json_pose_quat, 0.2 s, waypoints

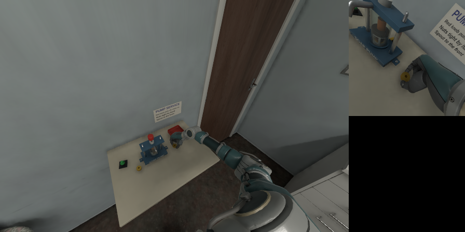R 555 -289 916, -2 15 -99, 94 34 3, 14, tips 15 27 124, 15 67 126, 7 45 63, -10 43 56, -22 42 51. Base. Camera 127 -47 1621, 66 -37 -65, -49 -87 0
{"arm": {"position": [0.555, -0.289, 0.916], "rotation": [0.052, -0.572, -0.816, -0.056], "gripper": 0.014, "thumb": [0.015, 0.027, 0.124], "index": [0.015, 0.067, 0.126], "middle": [0.007, 0.045, 0.063], "ring": [-0.010, 0.043, 0.056], "little": [-0.022, 0.042, 0.051]}, "base": [0.000, 0.000, 0.000]}

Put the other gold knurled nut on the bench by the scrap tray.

{"arm": {"position": [0.555, -0.290, 0.929], "rotation": [0.055, -0.574, -0.815, -0.060], "gripper": 0.016, "thumb": [0.015, 0.025, 0.124], "index": [0.015, 0.068, 0.126], "ring": [-0.010, 0.044, 0.056]}}
